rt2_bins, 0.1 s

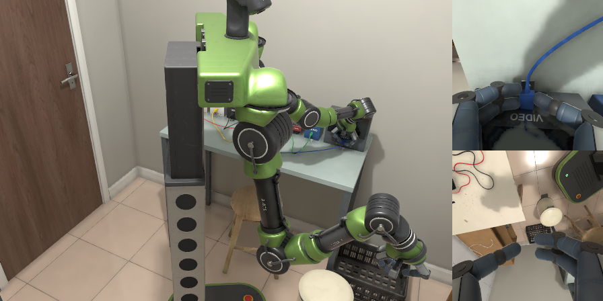R 441 -389 199, 20 24 -95, -78 63 0, 18, tips 0 -18 130, 12 17 131, -12 17 131. L 636 528 34, 9 11 -99, -83 56 -2, 14, tips 0 15 128, 12 -16 130, -12 -16 131. Base. Camera -83 -1045 1003, 8 84 -53, 100 -8 2

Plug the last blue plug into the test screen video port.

0 128 128 128 128 128 128 219 128 128 128 128 128 128 128 128 128 126 125 136 130 127 123 223 128 128 128 128 128 128 128 128 128 128 128 128
